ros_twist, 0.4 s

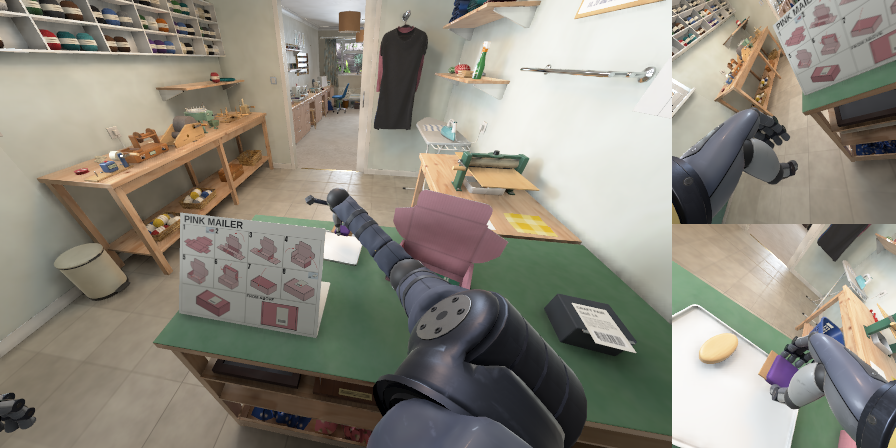R 573 -604 71, 0 0 -100, 48 -88 0, 47, tips 16 22 124, 21 85 125, 4 84 125, -12 83 122, -27 83 109. L 497 190 181, 11 -8 -99, -82 56 -14, 33, tips 15 -23 125, 21 -71 125, 4 -71 125, -13 -71 121, -27 -74 109. Base. Head -48 36. Camera 110 -65 613, 54 -60 -59, -74 -67 0

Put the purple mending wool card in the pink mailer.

right_twist: {linear: {x: -0.188, y: 0.015, z: 0.067}, angular: {x: 0.00, y: 0.00, z: -0.17}}
right_gripper: {position: 0.033}
right_thumb: {thumb_x: 0.000, thumb_y: 0.000, thumb_z: 0.000}
right_index: {index_x: 0.000, index_y: 0.000, index_z: 0.000}
right_middle: {middle_x: 0.000, middle_y: 0.000, middle_z: 0.000}
right_ring: {ring_x: 0.000, ring_y: 0.000, ring_z: 0.000}
right_little: {little_x: 0.000, little_y: 0.000, little_z: 0.000}
left_twist: {linear: {x: 0.000, y: 0.000, z: 0.000}, angular: {x: 0.00, y: 0.00, z: 0.00}}
left_gripper: {position: 0.033}
left_thumb: {thumb_x: 0.000, thumb_y: 0.000, thumb_z: 0.000}
left_index: {index_x: 0.000, index_y: 0.000, index_z: 0.000}
left_middle: {middle_x: 0.000, middle_y: 0.000, middle_z: 0.000}
left_ring: {ring_x: 0.000, ring_y: 0.000, ring_z: 0.000}
left_little: {little_x: 0.000, little_y: 0.000, little_z: 0.000}
cmd_vel: {linear: {x: 0.000, y: 0.000}, angular: {z: 0.000}}
head: {pan: 0.00, tilt: 0.00}
